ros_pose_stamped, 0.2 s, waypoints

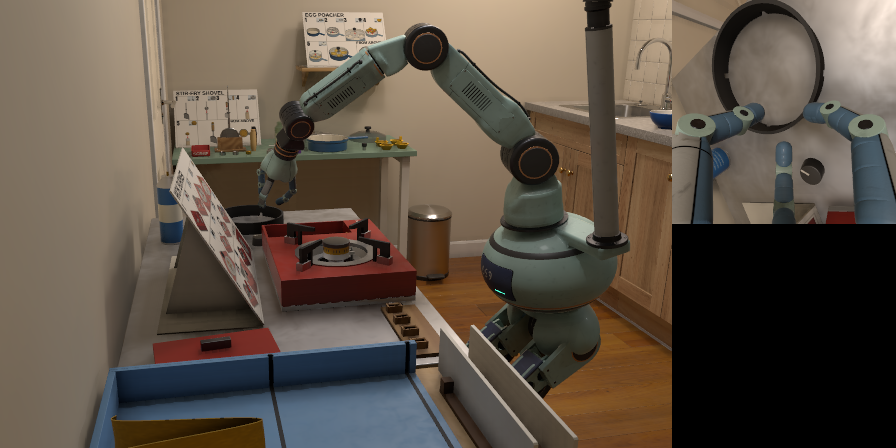R 554 -291 95, 20 -46 -87, -35 79 -50, 43, tips 0 -29 146, 25 15 146, -26 15 146. Base. Camera 917 1371 535, -30 -91 -29, -95 31 0
pose: {position: {x: 0.5544, y: -0.2906, z: 0.0946}, orientation: {x: -0.198, y: 0.946, z: -0.252, w: 0.052}}
gripper: {position: 0.0428}
thumb: {thumb_x: 0.0000, thumb_y: -0.0294, thumb_z: 0.1462}
index: {index_x: 0.0253, index_y: 0.0146, index_z: 0.1464}
middle: {middle_x: -0.0256, middle_y: 0.0147, middle_z: 0.1463}
base: {forward: 0.0000, left: 0.0000, turn_left: 0.000}

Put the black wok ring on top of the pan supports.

pose: {position: {x: 0.5544, y: -0.2904, z: 0.0911}, orientation: {x: -0.198, y: 0.946, z: -0.253, w: 0.053}}
gripper: {position: 0.0429}
index: {index_x: 0.0254, index_y: 0.0146, index_z: 0.1463}
middle: {middle_x: -0.0257, middle_y: 0.0147, middle_z: 0.1462}
base: {forward: 0.0000, left: -0.0001, turn_left: 0.000}
